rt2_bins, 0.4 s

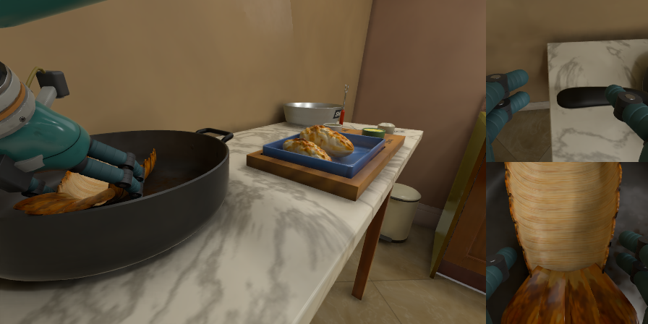R 501 -109 939, 52 -38 -77, -59 -80 0, 97, tips 0 -58 146, 12 56 147, -12 56 147. L 477 218 1118, 76 -9 -64, -11 -99 1, 73, tips 0 46 145, 12 -44 147, -12 -44 147. Base. Head -46 20. Camera 173 -67 1072, 65 -67 -34, -72 -70 0

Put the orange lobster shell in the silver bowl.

0 128 128 128 128 128 128 80 128 132 128 128 125 128 128 125 128 128 128 128 128 128 128 108 128 128 128 128 128 128 128 128 128 128 128 128 128 128
